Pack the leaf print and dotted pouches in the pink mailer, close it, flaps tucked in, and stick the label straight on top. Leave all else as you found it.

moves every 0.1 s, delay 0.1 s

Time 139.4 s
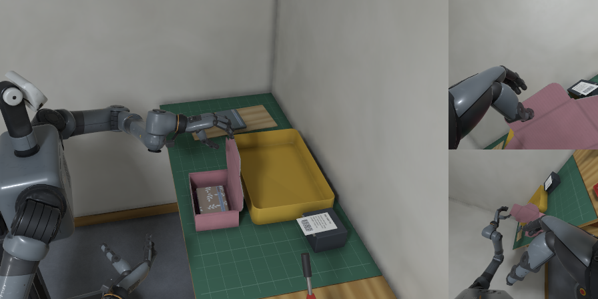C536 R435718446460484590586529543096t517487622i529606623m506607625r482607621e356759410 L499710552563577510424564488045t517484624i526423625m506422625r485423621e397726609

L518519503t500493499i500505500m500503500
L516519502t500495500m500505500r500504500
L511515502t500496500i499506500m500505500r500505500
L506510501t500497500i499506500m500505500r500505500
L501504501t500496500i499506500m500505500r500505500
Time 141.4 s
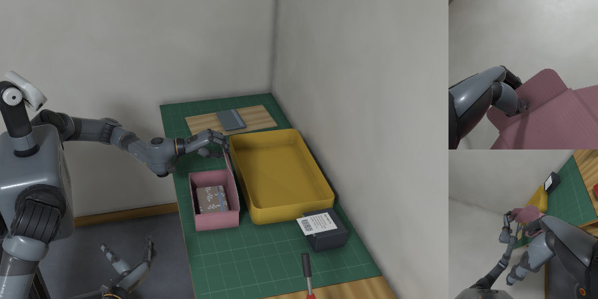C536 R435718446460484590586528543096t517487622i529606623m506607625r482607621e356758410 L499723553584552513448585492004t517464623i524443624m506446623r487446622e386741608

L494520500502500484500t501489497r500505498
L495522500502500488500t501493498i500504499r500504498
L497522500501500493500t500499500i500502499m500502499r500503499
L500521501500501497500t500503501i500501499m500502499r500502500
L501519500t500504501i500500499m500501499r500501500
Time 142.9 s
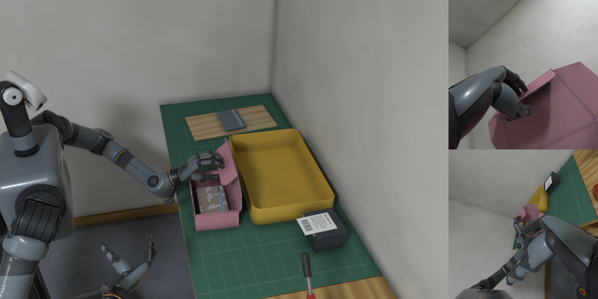C536 R435718446460484590586529543096t517487622i529606623m506607625r482607621e355758410 L494744552595526515474596496036t517478623i526427624m506425624r485427620e377750605

hold
L501502501i500499500
L501502501i500503500m500504500
Li500505500m500505500r500502500
Lm500506500
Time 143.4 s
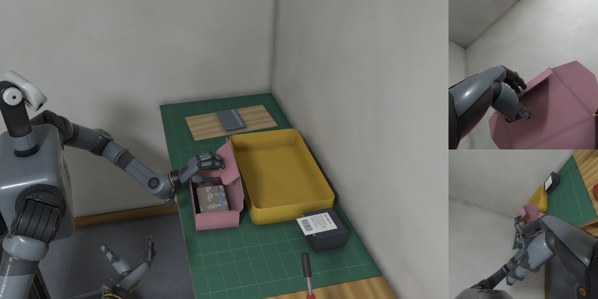C536 R435718446460484590586529543096t517487622i529606623m506607625r482607621e355758410 L494745552595527515474596496046t517482623i527420624m506419623r485423621e377751605

Lm500507500
L501500501i500503500m500507500e502497502
L500496501m500507500
L499491501m500507500
L498486500
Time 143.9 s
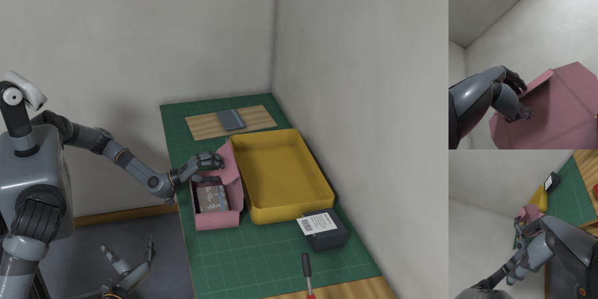C536 R435718446460484590586529543096t517487622i529606623m506607625r482607621e355758410 L494744552595527515473596496042t517482623i526425624m506423624r485424621e377750606

L495481500i500499501r500499500
L492478500
L489479500
L486481501499499501500i500501500r500501500
L486482505496499504500m500499500
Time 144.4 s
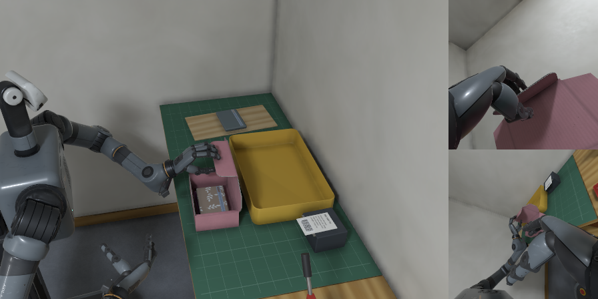C536 R435718446460484590586529543096t517487622i529606623m506607625r482607621e356758410 L489733552595528515473596496040t517482623i526424625m506428624r485424621e375749608

L487483510494499506500t500499500m500498500e491496508
L490482516491498508500m500497500e492494509
L493482521488497510500r500501500e492493509
L494481526487497511500m500499500
L495481528486498511500t500499500i500501499m500501500
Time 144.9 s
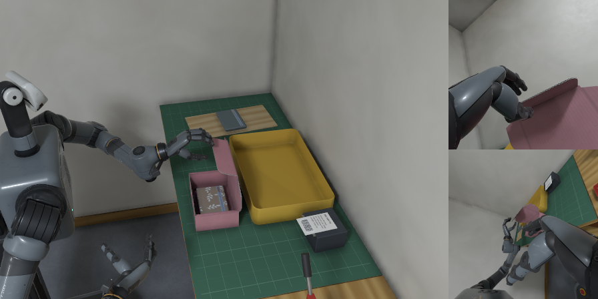C536 R435718446460484590586529543096t517487622i529606623m506607625r482607621e356759410 L484724560589544512459589479040t517481623i526425625m506425624r485425621e371746612

L497482529486498511500m500501500
L498483531486499510500i500501500r500501500e493484513
L499485532485499510500t500497500i500502500e491482514
L500487533484500510500t500499500i500500501e489482513
L502491534485501509500t500498500i500501500m500501500e488483511
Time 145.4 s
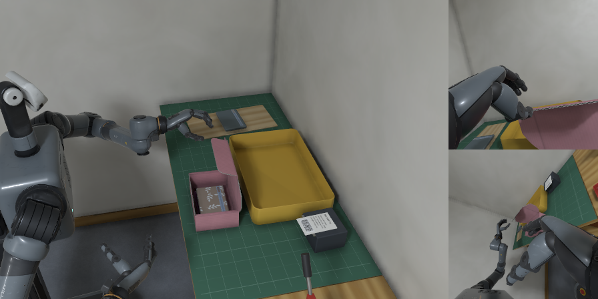C536 R435718446460484590586529543096t517487622i529606623m506607625r482607621e356759410 L482716576579562498444570456037t517480623i526427625m506426624r485426621e366739619

L504496534485502509500t499500500e486484511
L506501534484502509500e488485509
L508506533484503508500e489486507
L511512531485504508500
L512518531485505508500m500501500r500501500
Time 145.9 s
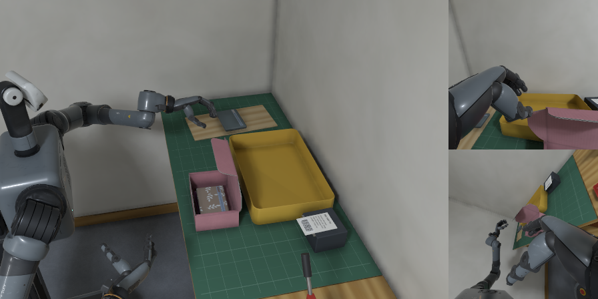C536 R435718446460484590586529543096t517487622i529606623m506607625r482607621e356759410 L485716593567570475431545443036t516479623i526427625m506427624r485426621e359730624

L514524530484506507500t501497500i500502500
L516530528484506507500t501500500i500501500
L517534526485506508500
L518538525486507508500t500501500i500499500
L517538522487507507500
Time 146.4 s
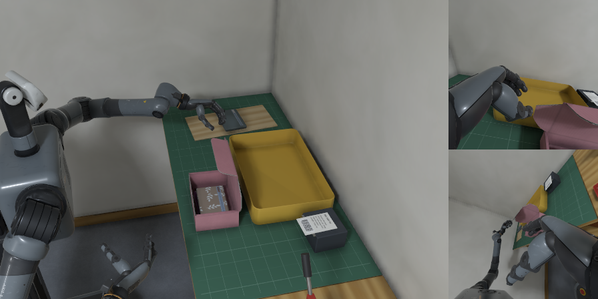C536 R435718446460484590586529543096t517487622i529606623m506607625r482607621e355758411 L493731608552568447420517443034t517479623i526428625m506428624r485427621e359726626

L516535518489506506500
L512527513492504504500
L507517507495503503500
L503509503
L501503501499500501500
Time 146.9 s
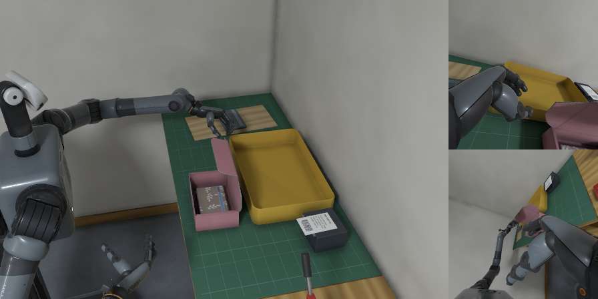C536 R435718446460484590586529543096t517487622i529606623m506607625r482607621e355758411 L499745615541561432414501449035t517479623i526427625m506428624r485427621e368727624

hold
hold
L500500500
R501499500
R502498501502501502500
R505495502504501504500
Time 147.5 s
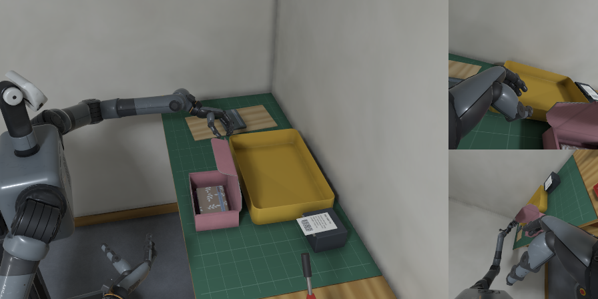C536 R436718446460484590586529543096t517487622i529606623m506607625r482607621e356758410 L499746615541561432414500449035t517479623i526427625m506428624r485427621e369727623

R509492503505501506500
R513489504507501509500 L499500501
R516486505510502511500
R519484505512502514500 L500500500
R522481505514502517500
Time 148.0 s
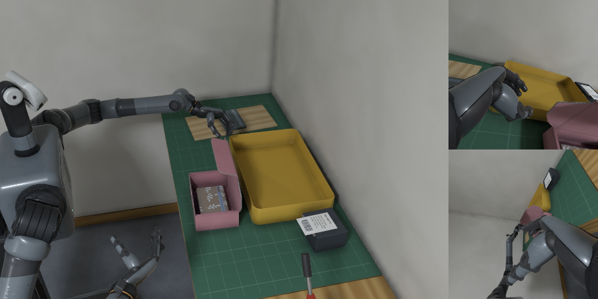C536 R442711448466466588582536545096t517487622i529606623m506607625r482607621e359759410 L499746615541561432414500449035t517479623i526427625m506428624r485427621e369727624

R525480505517501519500 L501500499
R527479505519500522500
R530478504520499525500
R532478504522497528500
R535480504524495530500
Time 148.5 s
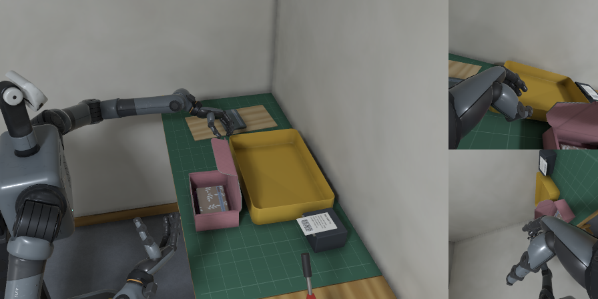C536 R458699450487429569564548561096t517487622i529606623m506607625r482607621e366761409 L499746615541561432414500449035t517479623i526427625m506428624r485427621e369727623

R538482504525493533500
R540485505527492536500
R540489506528490538500
R541494509529487539500e521501499
R541499512530486541500e523501500
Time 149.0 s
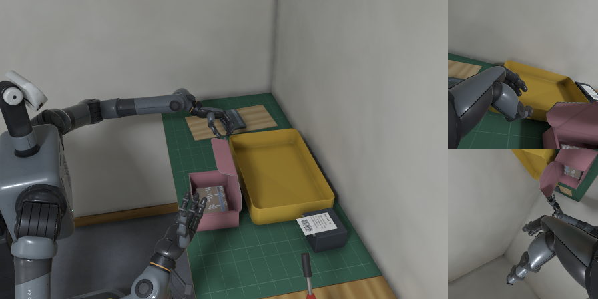C536 R481690451534410529521537590096t517487622i529606623m506607625r482607621e377761407 L499746615541561432414500449035t517479623i526427625m506428624r485427621e369727623

R541505514531485542500e522500500
R539510517531484543500e522498499
R537515520532483544500e522496498
R534520523533483545500e522495498
R530524525533484545500e522495499
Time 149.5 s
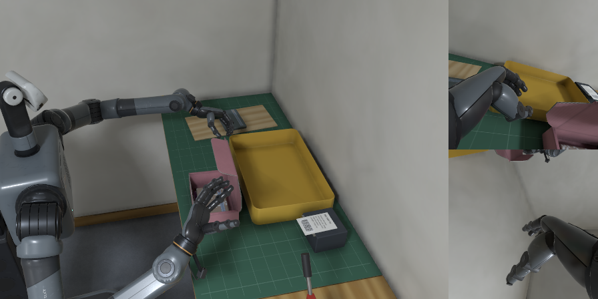C536 R504696459588452505483478596096t517487622i529606623m506607625r482607621e390761407 L499746615541561432414500449035t517479623i526427625m506428624r485427621e369727624

R526526526533486544500
R522528526533487544500
R518530526533489544500e520494500
R515530525532491543500e519494500
R512529523532494542500e518494501
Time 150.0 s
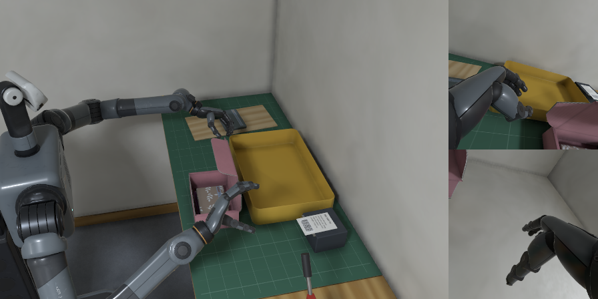C536 R517713474595524522507420559096t517487622i529606623m506607625r482607621e401759407 L499746615541561432414500449035t517479623i526427625m506428624r485427621e369727624

R509529522531496541500e516494502
R506528521529498539500e515495503
R503526520527500537500e515495503
R501524519525502536500e514495502
R500522517522503534500e513495503
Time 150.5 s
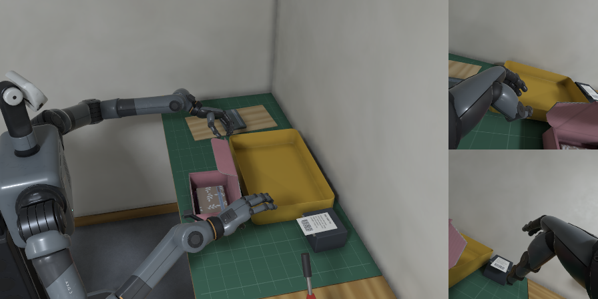C536 R520730487559562552566426514096t517487622i529606623m506607625r482607621e410756409 L499746615541561432414500449035t517479623i526427625m506428624r485427621e369727624

R498521515519505531500e511496503
R497519513517506528500e510496502
R497517511515506525500e509496502
R497515510512506522500e509496502
R497513508510506519500e508497502
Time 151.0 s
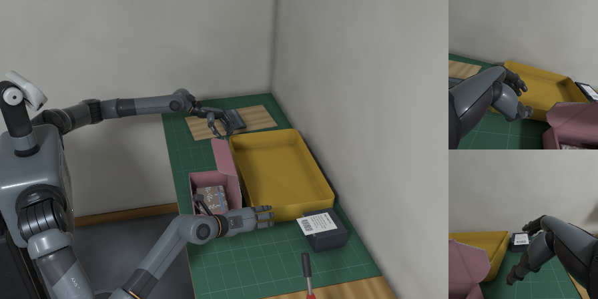C536 R518741495529565570595471488096t517487622i529606623m506607625r482607621e416754411 L499746615541561432414500449035t517479623i526427625m506428624r485427621e369727624

R496512506508505517500e506497501
R497509505506504513500e505497501
R497506504504503510500e504498501
R498505502503502507500e503499501
Re502499500
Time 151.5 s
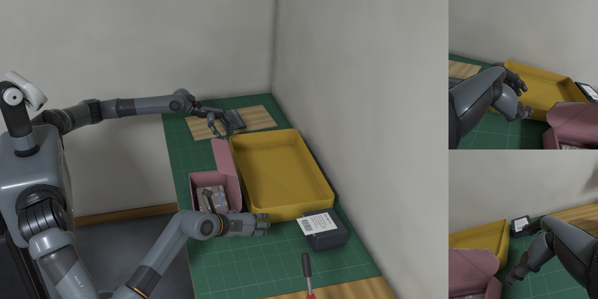C536 R516746498519562576597498478096t517487622i529606623m506607625r482607621e419753411 L499746615541561432414500449035t517479623i526427625m506428624r485427621e369727624

R500500500500501501500
hold
hold
hold
Rt500506502i499494501m500494500r501494500
Rt500511502i499489501m500488500r501488500
